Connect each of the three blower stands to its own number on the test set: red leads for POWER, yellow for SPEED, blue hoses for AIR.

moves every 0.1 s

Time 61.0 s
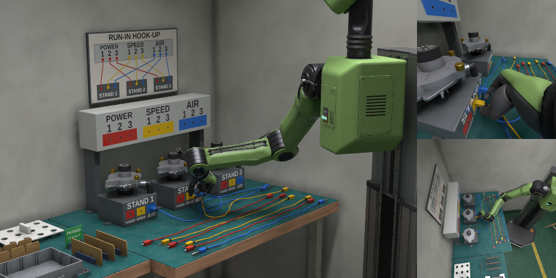C512 R486667804460583539571501570009t515530624i516564625m507544570r490541563e559618774

R498483466498489498500m500500502
R492488462496481496500m500500502
R489493463495476495500m500500502
R488497466496474495500
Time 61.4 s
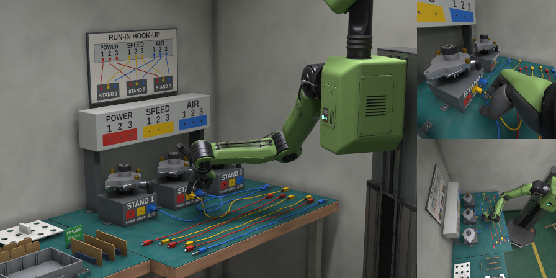C512 R484661788456586525551502586009t515530624i516564626m506544573r490540566e562620774

R488499468497473495500
R488499468498473496500m500500501
R488499467498472498500
R487500467499472499500
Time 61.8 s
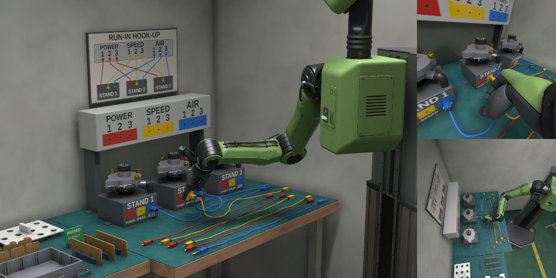C512 R479660773456590503512503599009t515530624i516564625m506544574r490540566e566621774

R486501467500473500500
R486502467500473500500
R486503467501472501500
R486504466502472503500
